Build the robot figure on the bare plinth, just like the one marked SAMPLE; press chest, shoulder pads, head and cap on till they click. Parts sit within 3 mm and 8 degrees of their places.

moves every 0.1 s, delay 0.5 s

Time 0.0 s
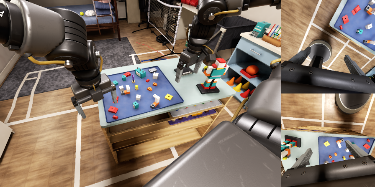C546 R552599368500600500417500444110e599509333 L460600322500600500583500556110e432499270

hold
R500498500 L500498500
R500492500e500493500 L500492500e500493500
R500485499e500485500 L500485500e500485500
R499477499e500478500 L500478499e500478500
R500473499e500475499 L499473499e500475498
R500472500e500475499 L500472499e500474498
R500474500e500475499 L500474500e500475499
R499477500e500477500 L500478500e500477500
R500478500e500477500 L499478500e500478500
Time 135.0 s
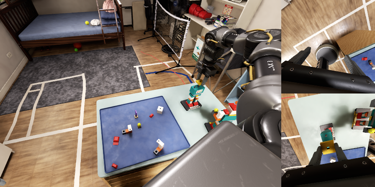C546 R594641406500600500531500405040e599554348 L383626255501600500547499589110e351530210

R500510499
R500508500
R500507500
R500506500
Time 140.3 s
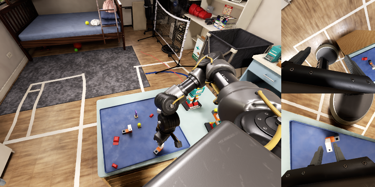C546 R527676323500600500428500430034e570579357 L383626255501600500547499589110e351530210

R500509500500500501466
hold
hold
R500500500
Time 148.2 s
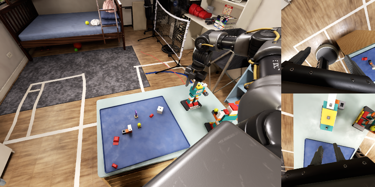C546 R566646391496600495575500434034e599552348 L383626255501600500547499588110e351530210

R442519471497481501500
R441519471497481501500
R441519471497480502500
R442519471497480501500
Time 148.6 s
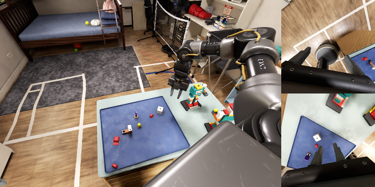C546 R541654379496599490590499457034e587555354 L383626255501600500547499588110e351530210

R442518472497481501500
R441518472498481501500e438512502
R444518472498482500500
R449518475498483500500
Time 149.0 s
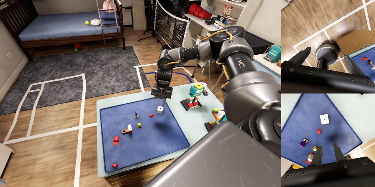C546 R521660369498599486598499479034e567559360 L383625255501600500547499589110e351529210

R459518480498486500500
R471518485498489500500
R483513491499493500500
R493507497
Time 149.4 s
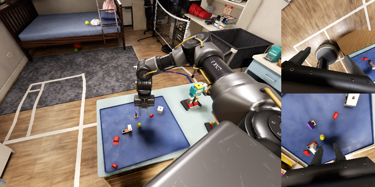C546 R497668358501598482600500506034e542564361 L383625255500600500547499589110e351529210

hold
R501500500
hold
R500501500
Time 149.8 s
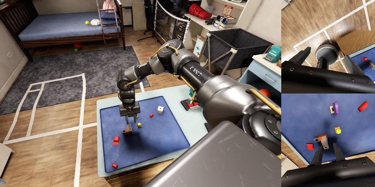C546 R482675350506598480597499525034e526570358 L383626255501600500547499589110e351529210

R500508500
R500515500
R500519500
R500518501
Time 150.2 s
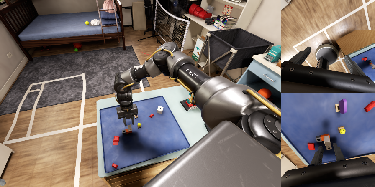C546 R481676350506598480597500526034e526570358 L383626255501600500547499588110e351529210

R500514500
R500508500500500501466
R500504500
hold
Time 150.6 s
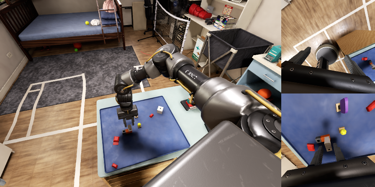C546 R481681350506598480597500526034e524574357 L383626255501600500547499589110e351529210

hold
hold
hold
R500498500
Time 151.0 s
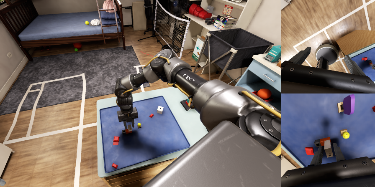C546 R481685350505598479597500526032e524577356 L383626255501600500547499589110e351529210

R500488500
R503477501500498500500
R514467507500490500500
R528464514500482500500e518465510
R542467521500477500500
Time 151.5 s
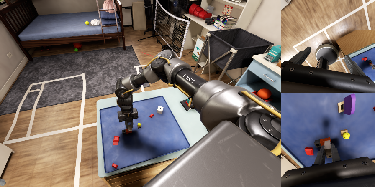C546 R481685350505598480597500526019e524577356 L383626255501600500547499589110e351529210

R552474525500475499500e535474508
R556480528500475499500e540483506
R556481529500474500500e543485504
R556482529500474500500e543487503
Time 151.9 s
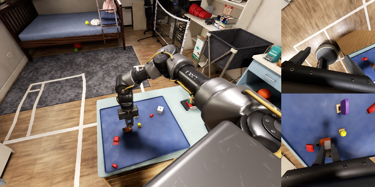C546 R486673353507598481593501538019e529567359 L383626255501600500547499588110e351530210

R556482529500474499500
R556483529500475499500
R556483529500475499500e541489496
R556482529500474500500
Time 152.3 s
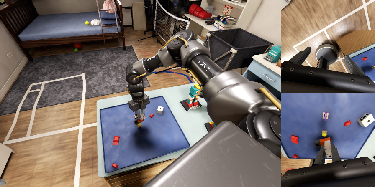C546 R504665362513598484577500564019e545558362 L383626255501600500547499589110e351530210

R556482529500474500500
R556482529500474500500
R555483528500475499500e538494489
R555482529500474499500
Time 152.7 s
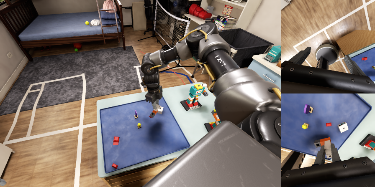C546 R530657375518598491546500589019e562553361 L383626255501600500547499588110e351530210

R554483529500475500500
R550486527500477500500
R544489523500480500500e525503489
R533495518501483499500
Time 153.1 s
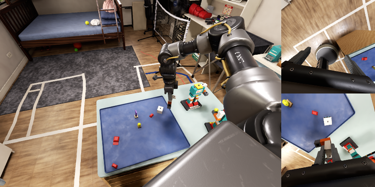C546 R549651385520598497516500599019e578548357 L383625255501600500547499589110e351529210

R524501512501488499500
R512502507500493499500
hold
hold
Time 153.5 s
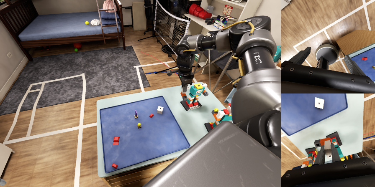C546 R571645397520598503483500598019e590548352 L383626255501600500547499588110e351530210

hold
R500500500
R501502500
R503505501
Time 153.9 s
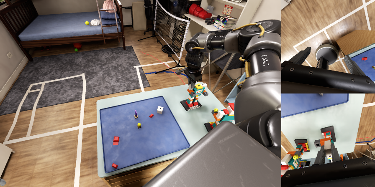C546 R579645401520598506468500595019e593549351 L383626255501600500547499589110e351530210

R505507501501500501500
R504508501
R503507500
R501505500e501508500
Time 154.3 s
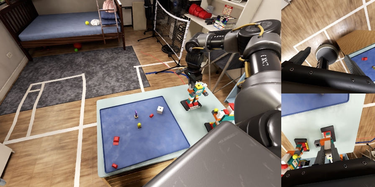C546 R579645401520598506468501595019e593549351 L383626255501600500547499589110e351530210

R500504500
R500506500
R500505500
hold
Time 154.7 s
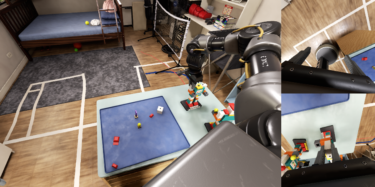C546 R581648402519598507468500595019e594551351 L383626255501600500547499588110e351530210

hold
hold
R500504500
R500508500
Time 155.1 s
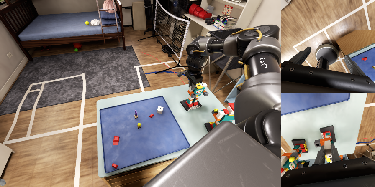C546 R581650402519598507468500595019e594553351 L383626255501600500547499588110e351530210

R500508500
R500505500
R500502500
hold
hold
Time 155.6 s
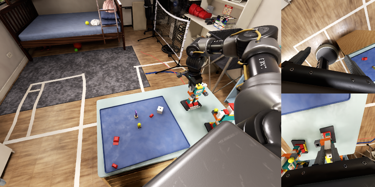C546 R581651402519598507468499595019e593554351 L383626255501600500547499589110e351530210

R500500500500500500510
R500500500500500500507
hold
hold
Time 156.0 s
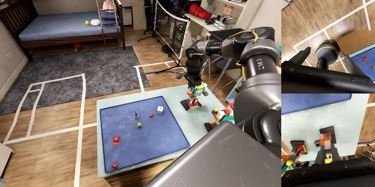C546 R581653402519598507468499595019e593554351 L383626255501600500547499589110e351530210

R500494499
R500483500
R495471498499504501500
R487462494499511502500
R473472489499517503500
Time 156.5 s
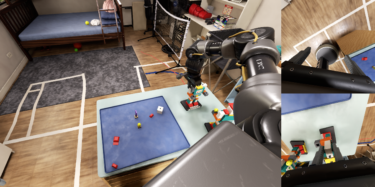C546 R581653402519598507468499595026e593554351 L383626255501600500547499589110e351530210

R459499485499520503500
R450525482499521504516
R450538482499521504500
R451541483500521504500
